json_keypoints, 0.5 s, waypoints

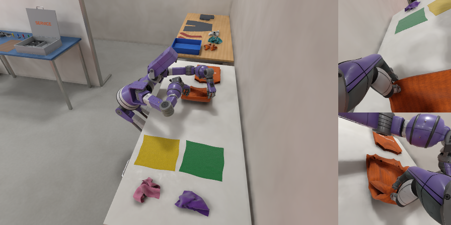R 412 43 903, 3 4 -100, 54 84 5, 0, tips 17 46 121, 22 60 126, 4 57 125, -13 53 122. L 633 77 902, -1 2 -100, -60 80 2, 2, tips 15 -31 124, 21 -49 125, 2 -47 126, -13 -47 121. Base. Camera 731 -1396 1956, -23 72 -66, 95 32 2
{"right": {"points": [409.3, 37.6, 1022.4, 406.9, 34.4, 902.0, 417.8, 51.1, 903.0], "thumb": [16.9, 45.7, 120.8], "index": [22.3, 60.2, 125.8], "middle": [3.9, 57.5, 124.8], "ring": [-12.7, 53.1, 122.1]}, "left": {"points": [634.7, 74.3, 1021.8, 626.9, 85.5, 902.1, 639.8, 68.1, 901.6], "thumb": [15.0, -31.4, 124.2], "index": [21.4, -48.9, 125.2], "middle": [2.1, -47.2, 125.8], "ring": [-12.7, -46.7, 121.4]}, "base": [0.0, 0.0, 0.000]}

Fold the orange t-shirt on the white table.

{"right": {"points": [405.5, 72.6, 1074.5, 400.4, 65.3, 954.4, 412.0, 81.6, 954.6], "thumb": [19.2, 69.7, 107.6], "index": [19.7, 38.0, 115.6], "middle": [4.3, 48.1, 119.8], "ring": [-12.1, 53.0, 121.3]}, "left": {"points": [626.1, 113.1, 1073.6, 624.7, 115.1, 953.2, 636.9, 99.3, 954.4], "thumb": [19.9, -69.1, 106.6], "index": [17.9, -26.5, 113.0], "middle": [5.6, -36.1, 119.4]}}
